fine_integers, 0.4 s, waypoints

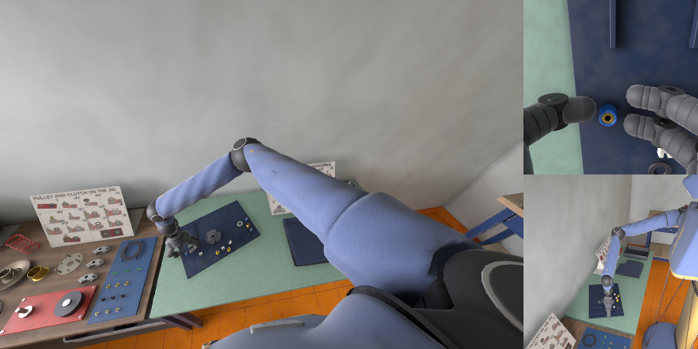R 624 245 795, 0 0 -100, 21 -98 0, 26, tips 0 -25 159, 15 23 160, -15 24 161. Base. Camera 137 -25 1734, 69 -21 -69, -29 -96 0
62438,24477,79529,31212,3331,-48,2611,0,-2512,15903,1517,2328,16050,-1517,2369,16054,0,0,0

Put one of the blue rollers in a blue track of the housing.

62429,24487,78808,31224,3321,-3,2552,0,-2305,15894,1517,2159,16011,-1517,2158,16037,1,2,1
